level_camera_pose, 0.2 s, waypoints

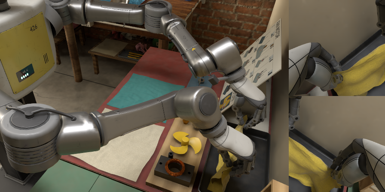R 237 572 418, 5 100 4, 93 -4 -36, 0, tips 18 46 132, 25 61 135, 6 61 135, -11 56 131. L 317 570 575, 0 100 -6, -86 3 51, 0, tips 18 -45 132, 25 -61 135, 7 -63 134, -11 -58 131. Base. Camera 677, 0 63 78, 100 -1 0
R559643355505600504593496464000t500500500i500500500m500500500r500500500 L579642394500600494414503551000t500500500i500500500m500500500r500500500 B500500500

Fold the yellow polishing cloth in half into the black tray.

R559643354506600503593496464000t501514494i498488495m500493497 L580643393500600494414503551000t501486494i498511496m500505498r500501500
